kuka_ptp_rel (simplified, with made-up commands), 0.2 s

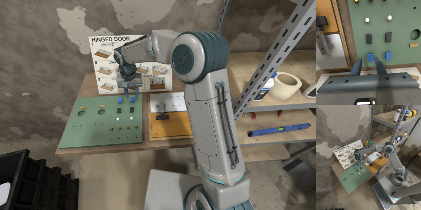R joints -25 36 23 87 -15 60 39, 484 370 52, -1 0 -100, -23 97 0, 38. Torso joints 444. Base. Camera 0 163 587, 63 10 -77, 16 -99 0

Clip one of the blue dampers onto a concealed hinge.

PTP_REL {A1 -0.31, A2 0.90, A3 -0.22, A4 -0.27, A5 -0.29, A6 -0.61, A7 0.21}
